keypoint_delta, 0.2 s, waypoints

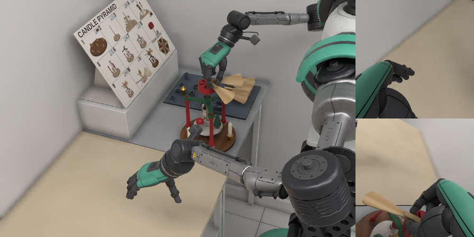R 76 816 1201, -4 100 -6, -82 -7 -57, 5, tips 15 33 124, 16 60 125, 7 45 63, -10 42 57, -22 42 51. L -102 848 754, 1 100 0, 94 -1 -35, 96, tips 15 12 123, 21 -106 124, 4 -106 125, -13 -107 122, -28 -104 102. Base. Camera 1075, -3 62 78, 100 6 0

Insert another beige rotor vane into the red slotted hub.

R500486501503501503496500497t500498500i499503500m500499507r500497505l501498506 L500500500
